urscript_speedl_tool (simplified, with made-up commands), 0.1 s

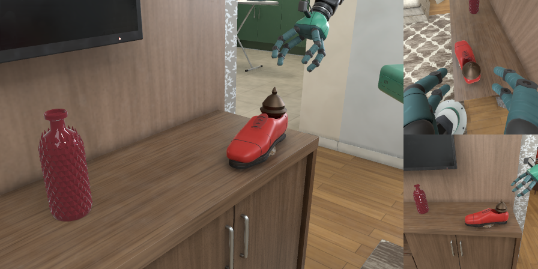R 250 232 1079, -53 72 -45, -65 0 76, 86, tips 18 -51 147, 18 51 146, -18 51 146, -18 -51 147. Camera 1231, -1 39 92, 100 2 0

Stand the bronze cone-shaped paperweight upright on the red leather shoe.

halt
